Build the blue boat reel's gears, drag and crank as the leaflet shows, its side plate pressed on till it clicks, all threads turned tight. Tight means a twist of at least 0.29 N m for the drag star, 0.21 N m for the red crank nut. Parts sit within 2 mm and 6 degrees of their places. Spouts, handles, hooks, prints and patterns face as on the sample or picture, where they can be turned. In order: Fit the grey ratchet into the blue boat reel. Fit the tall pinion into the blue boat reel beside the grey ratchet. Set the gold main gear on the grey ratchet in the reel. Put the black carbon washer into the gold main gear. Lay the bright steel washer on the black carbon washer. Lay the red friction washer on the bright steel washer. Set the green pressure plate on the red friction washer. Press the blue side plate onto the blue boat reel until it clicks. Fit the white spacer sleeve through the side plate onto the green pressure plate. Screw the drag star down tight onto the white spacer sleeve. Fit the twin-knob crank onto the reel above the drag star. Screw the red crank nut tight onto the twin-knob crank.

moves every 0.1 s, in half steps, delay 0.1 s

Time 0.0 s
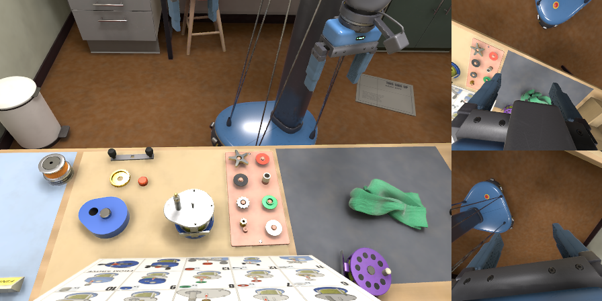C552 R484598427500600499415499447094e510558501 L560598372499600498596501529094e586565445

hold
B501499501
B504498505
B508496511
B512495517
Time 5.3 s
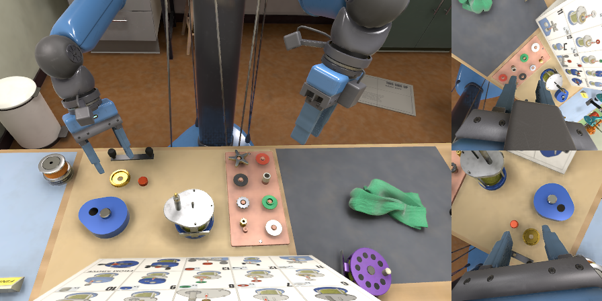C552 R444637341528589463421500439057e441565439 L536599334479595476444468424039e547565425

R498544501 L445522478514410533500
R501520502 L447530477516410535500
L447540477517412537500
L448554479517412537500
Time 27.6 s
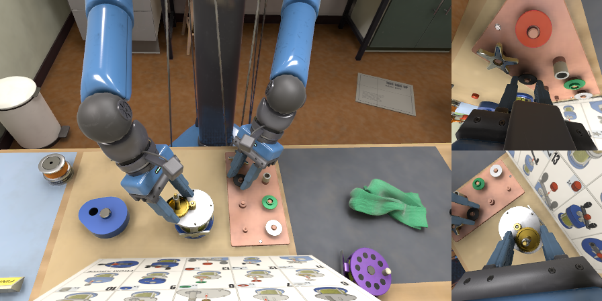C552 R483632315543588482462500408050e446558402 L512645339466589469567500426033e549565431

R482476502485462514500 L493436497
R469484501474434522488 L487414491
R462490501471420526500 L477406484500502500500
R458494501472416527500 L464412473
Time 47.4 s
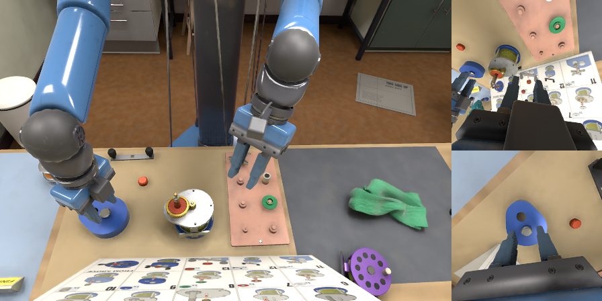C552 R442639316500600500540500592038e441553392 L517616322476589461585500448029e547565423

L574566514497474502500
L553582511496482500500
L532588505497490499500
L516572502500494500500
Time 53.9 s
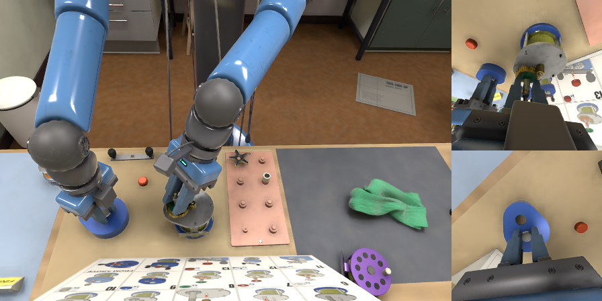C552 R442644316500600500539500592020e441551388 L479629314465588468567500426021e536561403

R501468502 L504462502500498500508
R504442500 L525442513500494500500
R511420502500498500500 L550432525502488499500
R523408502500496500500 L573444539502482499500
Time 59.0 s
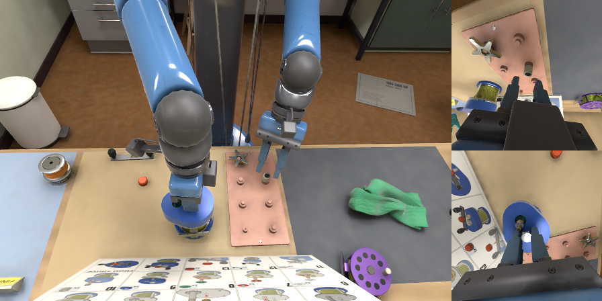C552 R488629317500600500506500600020e460548388 L529638340483589458592500461029e550563441

R500500500
R500496500500500500510
R500496500500500500508
hold
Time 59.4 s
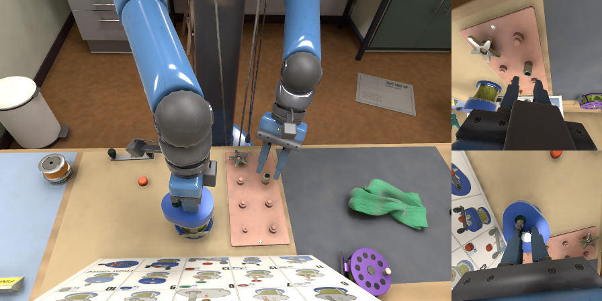C552 R488629317500600500506500600020e459549388 L529638340483589458592500461029e550564441

hold
hold
hold
hold
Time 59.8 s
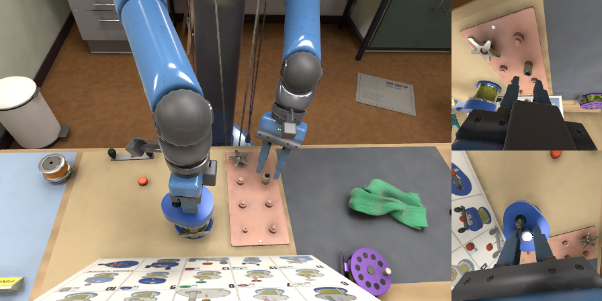C552 R488628316500600500506500600028e459548388 L529638340483589458592500461029e550563441

hold
R498484501 L499510498
R497466502 L500520500
R481446507496504500500 L498522501
R461434513488508500500 L498520501500500500485
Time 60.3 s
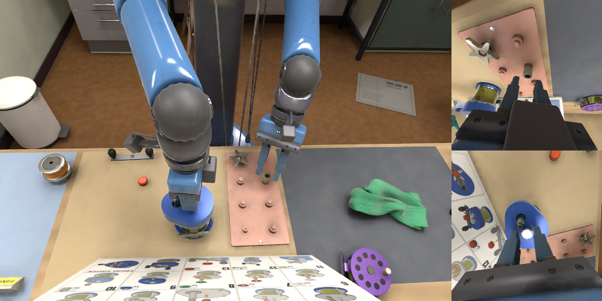C552 R487623317500600499507501600028e458551392 L529641340483589458592500461029e549564440

R436448522480514499500 L500512500
R415468531475518497500
R404484536472520497500
R403492534470520498500
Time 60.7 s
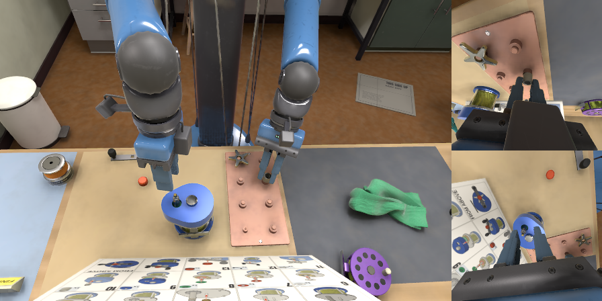C552 R472613322501599483518516597028e448561411 L529643340483589458592500461017e549564439

R402500532469520496500
R405506533470518493500 L500500500500500500497
R409514533470514493500
R417522527472512497500
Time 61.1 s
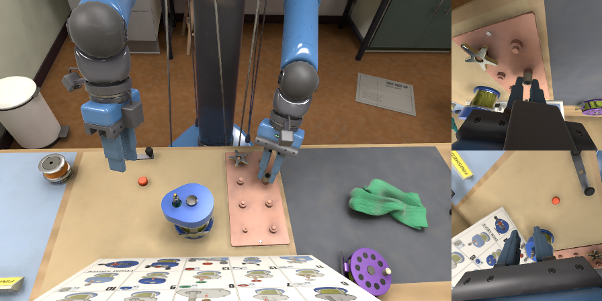C552 R449614330501591458533539586028e440565434 L529643340482589458592500461017e549564439

R445528519482508498500
R473530510490504499500
R492518503
R500506500
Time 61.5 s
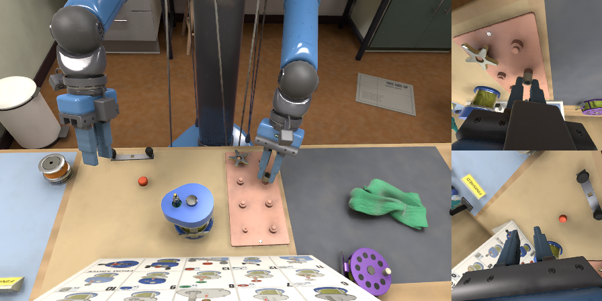C552 R441619333501587450537546581028e440565442 L529643340483589458592500461017e549564439

hold
R500500500
L498496501
L498482501
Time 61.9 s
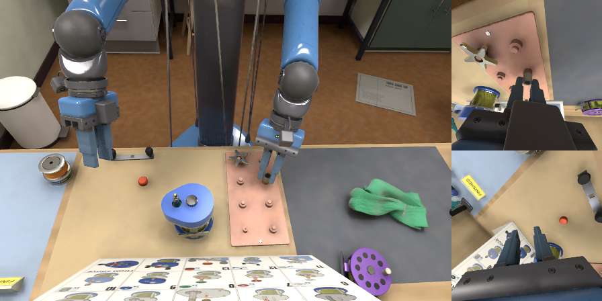C552 R441619332500587450537546581028e440565442 L529643340483589458592500461017e549564439

L498466501
L492438495
L485416491500504500500
L470408483500508500500
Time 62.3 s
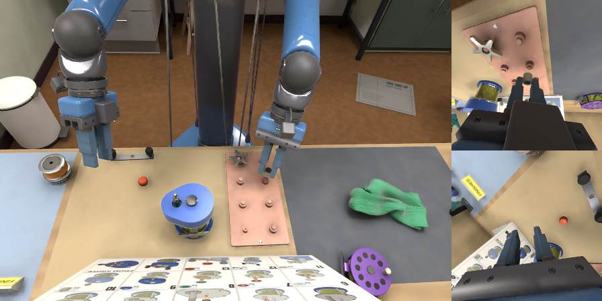C552 R441619333500587450537546581028e440565442 L527632339483589458592500461017e550563441

L453414475501512502500
L435430466501516502500
L421450458500520500500
L413470454500522500500
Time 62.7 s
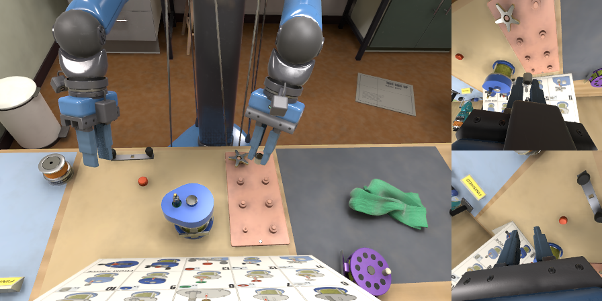C552 R441619333500587450537546581028e440565442 L516615333478589460588500452017e549565432

L407486453500524500500
L406496454500524500500
L407498453501524502500
L409500454501524502500
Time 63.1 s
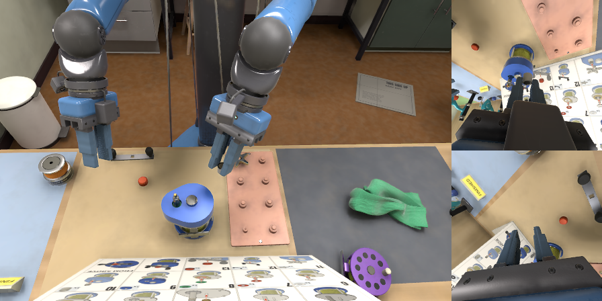C552 R441619332500587450537546581028e440565442 L496613323472589465578500437017e543564415

L415504457500522500500
L440508470500516500500
L466510484498508501500
L487508494
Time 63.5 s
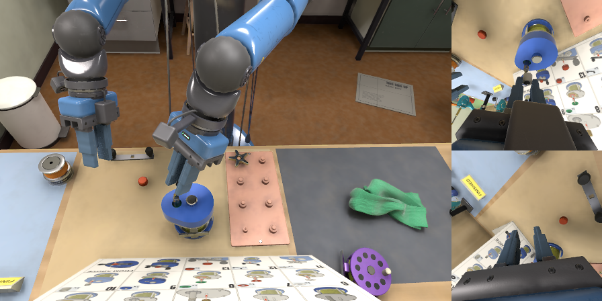C552 R441620332500587450537546581028e440565442 L480614315467589469568500427017e536561404

hold
hold
hold
L499510498
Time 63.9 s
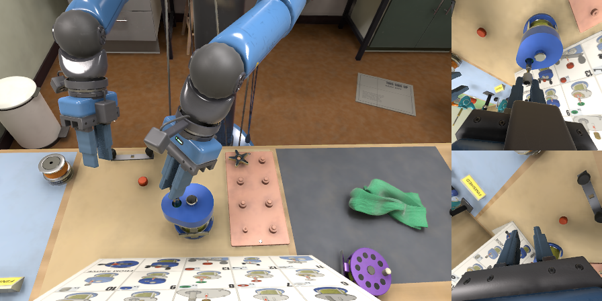C552 R441619333500587450537546581028e440565442 L479615315467589469568500427017e536561404

L499520498
L499520498
L500520500
L500524500
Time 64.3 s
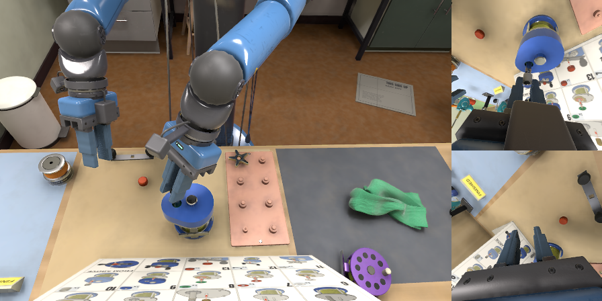C552 R441620332500587450537546581028e440565442 L479619314467589469568500427017e536561403

L501528502
L500528500
L500526500500502500505
L500516500
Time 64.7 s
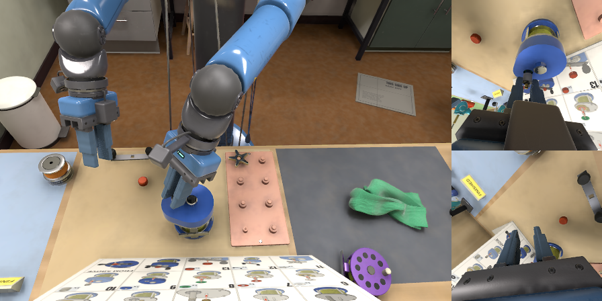C552 R441619333500587450537546581028e440565442 L479625314467589469568500426017e535561402

hold
hold
L501500502
hold
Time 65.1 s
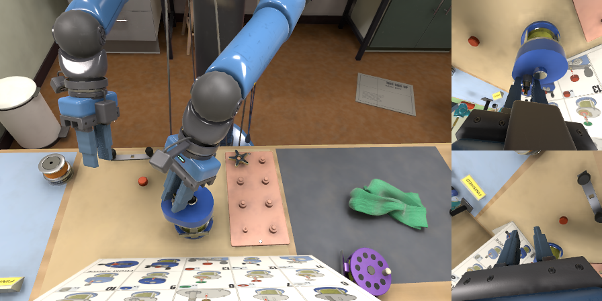C552 R441619332500587450537546581028e440565442 L479626314466589469567500426022e535561402

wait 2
R509500496503492505536 L500482500
R523500492507482510500 L504462500500498500500
R542500487513468516500 L523440502502494499500
R556502483517454522500 L547426503501490497540
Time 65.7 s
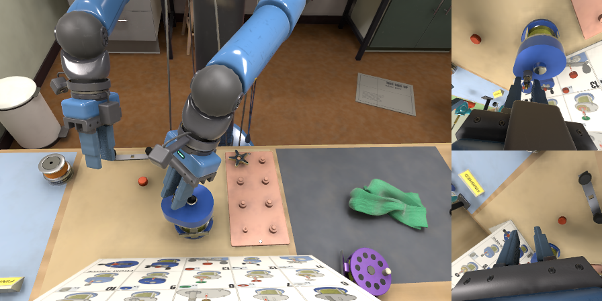C552 R444620331500588453526545585044e440565437 L480621314467589469568500427022e536562404

R566502484518446524500 L573432503501484494540
R569502489518442524500 L594452506500480493540
R572500497517440522500 L605470508499478491540
R572500501517440520500 L611482509499476491540
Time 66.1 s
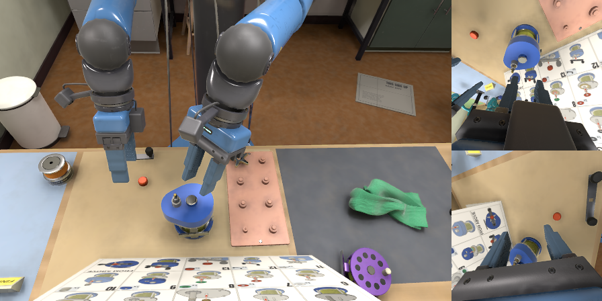C552 R461620328500594467475532592064e443564426 L500607316476590465578496437055e542563411

R572500508516440518500 L612490508497474492539
R574500514515438516500 L614496507496474493500
R578500526516438514500 L614500507496476493500
R582500535518438512500 L612500508495476492500
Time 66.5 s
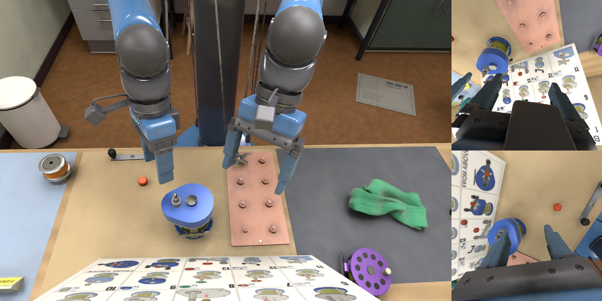C552 R477620332500598479433515572064e448563418 L524606317488590459588491453094e546565419

R584500546516440511500 L612500508495476492500
R584500556514444507500 L612500508493476493500
R582506561513446506500 L612500508491476494500
R580514561512448504500 L605502508491478494500
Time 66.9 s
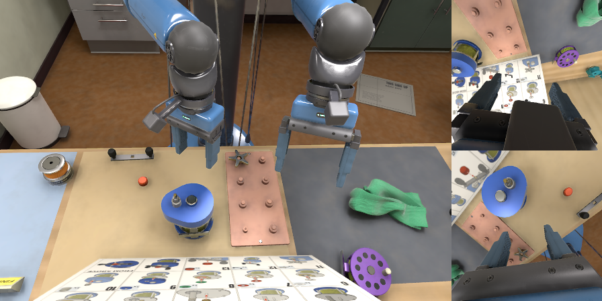C552 R494621341500599489409504542064e453561416 L546606319498589454594485468094e547565426

R576530558513452501500 L577506505494484494500
R570546553513456501500 L546508501495490496500
R554566539510468501500 L520506501
R535576525506478498500
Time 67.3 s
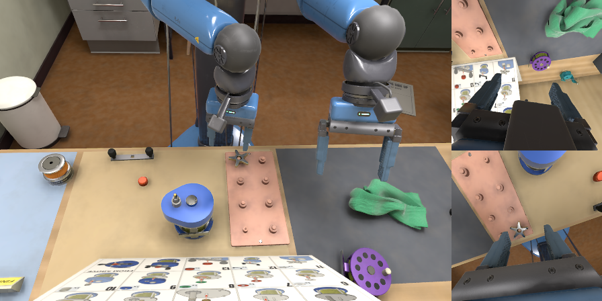C552 R510629354499600498400499508064e459560415 L561607320506587450596481479094e547565428

R516562514
R505540504499496498500
R501520502 L500498500
R498506501500500500500
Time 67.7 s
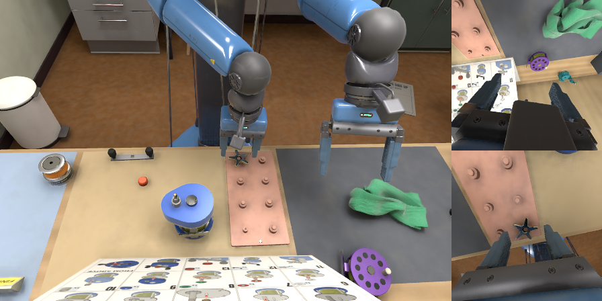C552 R513641356500600500400500500064e462559413 L561607320506586450596481479094e547565428

hold
hold
R502508499
R503518501
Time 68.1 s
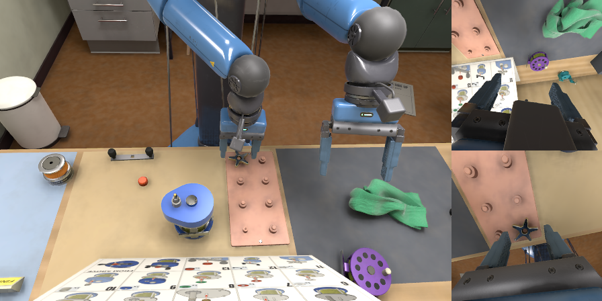C552 R513643356500600500400500501064e462559413 L561607320506586450596481479094e547565428

R503522501500498500500
R502520499
R500512500
hold
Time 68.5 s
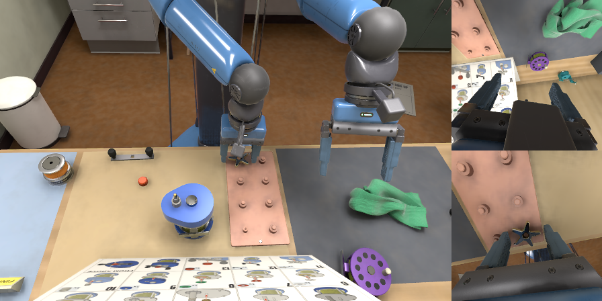C552 R514646356500600500400500500064e464558411 L561607320506586450596481479094e547565428

hold
R498498501500500500476
hold
R500500500
hold
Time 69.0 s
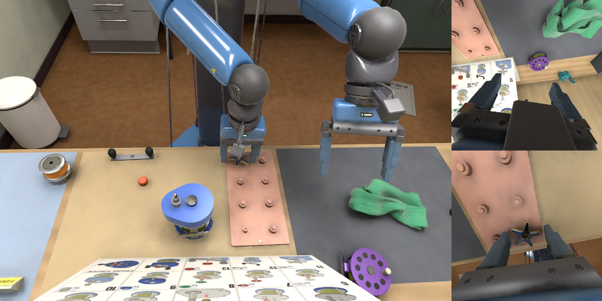C552 R513646356500600500400500500049e464558411 L561607320506586450596481479094e547565428

hold
hold
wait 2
R500484500 L493500500502512496500
R499466498 L483500499505530490500
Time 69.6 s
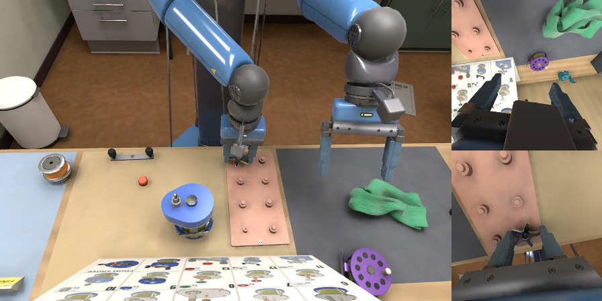C552 R513645356500600500400500500049e463558412 L560607320505587451595480475094e547565428

R497440495 L468500499507554481500
R491418489 L457500499506576477500
R480408477 L450500499505588475500
R468412466 L447500499503592475500
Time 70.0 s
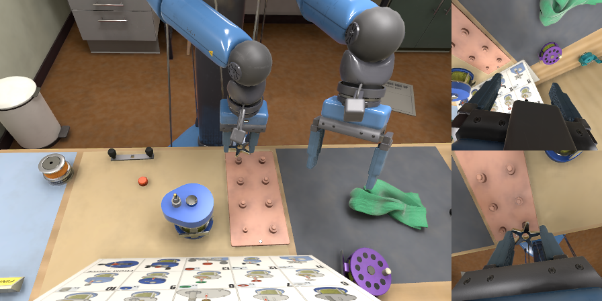C552 R511629353500600499400500500049e460560414 L552607320495589455565469431094e547565425

R457428449 L444500498499592477500
R449446435 L447500499496594479500
R441466426 L448500498490594480500
R437484424 L446500497486594483500
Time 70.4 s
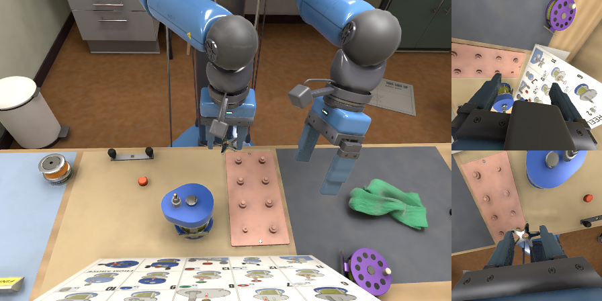C552 R499616338500600500400500500049e458558408 L538607319478589461491458410094e548565422

R436494422 L444500498484594482500
R436500422 L444498498479594485500
R437502424 L443498501475592487500
R440504429 L443498501471590488500
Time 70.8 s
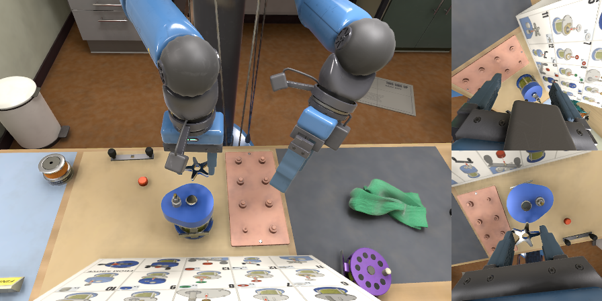C552 R485616321500600500400500500049e456554397 L526607319462587467432450446094e548564418

R459508451500498500500 L442500499466590491500
R477510472 L441502497463590495500
R491506489 L442506499460588497500
L442508499454586499500
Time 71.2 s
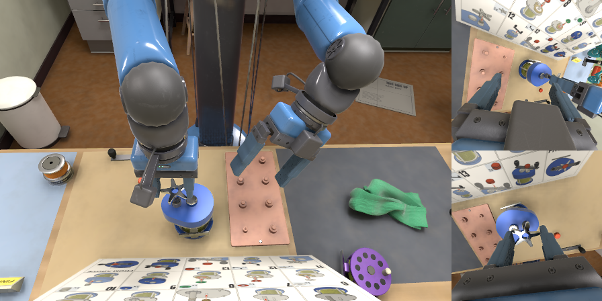C552 R480618316500600500400500499049e455551391 L514608318448581473415447506094e547564414

L442512499450582499500
L445518500446580501500
L450524499442578502500
R500500500 L454530499437574502500
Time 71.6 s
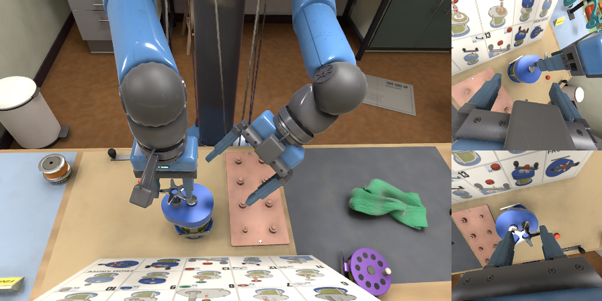C552 R480618316500600500400500499049e455551391 L501613318431569480446468578094e547563410

L460546500437566502500
L467556500442558502500
L481552500461538502500
L493538500481516500500
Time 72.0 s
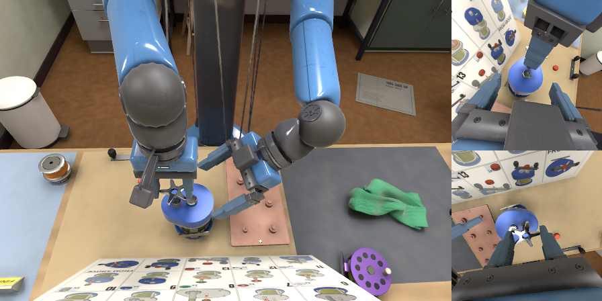C552 R480618316500600500400500499049e455551391 L495623318423562483477497597094e546562404

L501520502
L501504502
hold
hold
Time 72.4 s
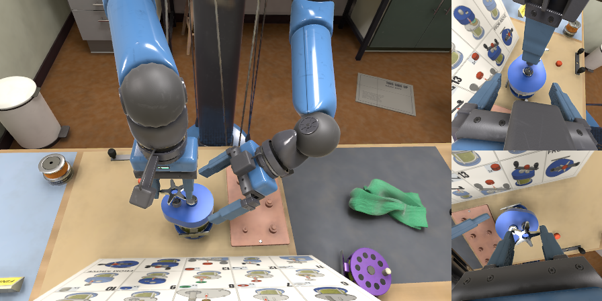C552 R480618316500600500400500499049e455551391 L495625318423562483478500598094e546562403

R500506500 L490506499
R500512500 L481516496
R500514500 L470524493
R500512500 L464528492
